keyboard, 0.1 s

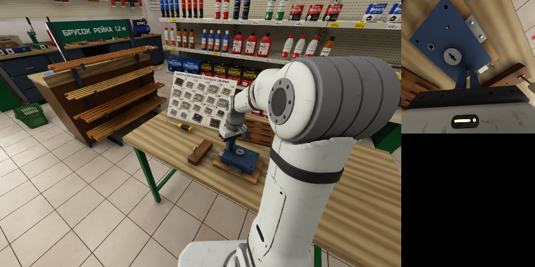R 137 490 488, 0 100 0, -91 0 -41, 7. Base. Camera 563, 0 64 77, 100 0 0

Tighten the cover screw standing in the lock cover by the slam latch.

> e1 x7
